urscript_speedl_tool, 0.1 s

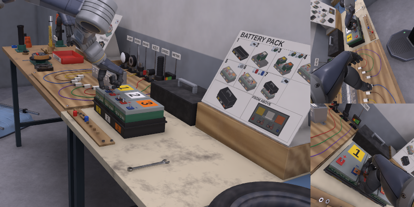R -148 422 1357, 0 100 0, 85 0 52, 5, tips 18 32 107, 18 59 109, 7 44 67, -10 40 60, -21 40 54. L -394 283 1647, -19 97 18, -69 -26 67, 85, tips 15 3 124, 21 -97 125, 4 -97 125, -12 -98 122, -27 -94 107. Base. Camera 534, 2 32 95, 100 -6 0

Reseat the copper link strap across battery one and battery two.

speedl(in_tool([0.003, -0.003, -0.028, 0.00, 0.00, 0.00]), a=5) # right
rq_move(255) # right
set_thumb([0.000, 0.000, 0.000]) # right
set_index([0.000, 0.000, 0.000]) # right
set_middle([0.000, 0.000, -0.009]) # right
set_ring([0.000, 0.000, 0.000]) # right
set_little([0.000, 0.000, 0.000]) # right
speedl(in_tool([0.000, 0.000, 0.000, 0.00, 0.00, 0.00]), a=5) # left
rq_move(29) # left
set_thumb([0.000, 0.000, 0.000]) # left
set_index([0.000, 0.000, 0.000]) # left
set_middle([0.000, 0.000, 0.000]) # left
set_ring([0.000, 0.000, 0.000]) # left
set_little([0.000, 0.000, 0.000]) # left
set_base([0.000, 0.000, 0.00])
